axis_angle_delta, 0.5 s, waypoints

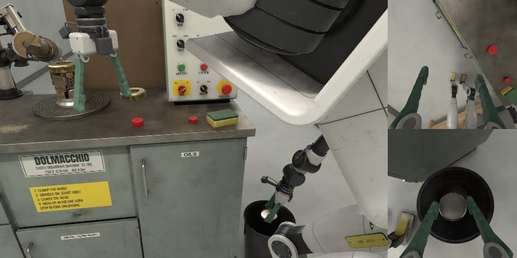R 294 -392 306, 30 7 -95, 37 -93 4, 74. L 561 199 980, 0 0 -100, 0 -100 0, 124. Camera -11 563 1205, 55 -71 -44, -79 -61 -1

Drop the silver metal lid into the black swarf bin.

right position: 0.0 0.0 0.0; rotation: -0.45 0.08 -0.89 0.3; gripper: 10.5
